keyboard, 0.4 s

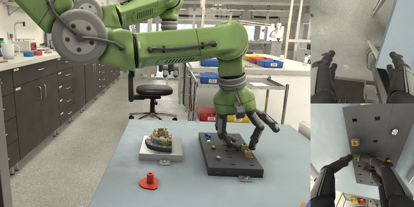R 208 260 689, 20 96 18, -98 19 7, 19, tips 18 -30 148, 18 4 144, -18 8 146, -18 -99 132. L 49 141 1097, 0 100 0, 9 0 -100, 126, tips 18 74 147, 18 -74 147, -18 -74 147, -18 74 147. Base. Camera 298, 1 24 97, 100 -2 0

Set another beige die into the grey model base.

R> x10 thumb 0 6 -1 index 0 -5 -3
